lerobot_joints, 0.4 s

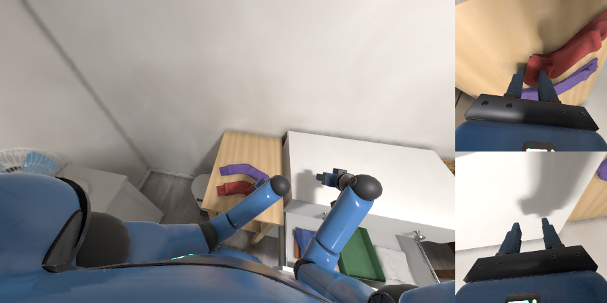R joints 23 5 129 13 -101 -16, 507 -342 456, 59 0 -81, 1 100 0, 44. L joints -48 17 94 -22 -111 11, 440 -66 334, 25 25 -93, 44 83 34, 31. Torso joints 697. Base. Head 11 52. Camera 104 15 1054, 61 12 -78, 20 -98 0
{"right_j1.pos": 23.0, "right_j2.pos": 5.2, "right_j3.pos": 129.5, "right_j4.pos": 13.2, "right_j5.pos": -100.6, "right_j6.pos": -16.1, "right_grip.pos": 46, "left_j1.pos": -48.0, "left_j2.pos": 17.4, "left_j3.pos": 93.6, "left_j4.pos": -22.3, "left_j5.pos": -110.5, "left_j6.pos": 10.8, "left_grip.pos": 33, "t1.pos": 697.1, "forward.pos": 0.0, "left.pos": 0.0, "turn_left.pos": 0.0, "pan.pos": 11.5, "tilt.pos": 51.6}

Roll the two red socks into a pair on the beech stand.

{"right_j1.pos": 23.0, "right_j2.pos": 5.2, "right_j3.pos": 129.5, "right_j4.pos": 13.2, "right_j5.pos": -100.6, "right_j6.pos": -16.1, "right_grip.pos": 46, "left_j1.pos": -47.7, "left_j2.pos": 16.7, "left_j3.pos": 92.5, "left_j4.pos": -21.7, "left_j5.pos": -108.4, "left_j6.pos": 11.5, "left_grip.pos": 33, "t1.pos": 697.1, "forward.pos": -0.1, "left.pos": 0.0, "turn_left.pos": 0.0, "pan.pos": 11.5, "tilt.pos": 51.6}
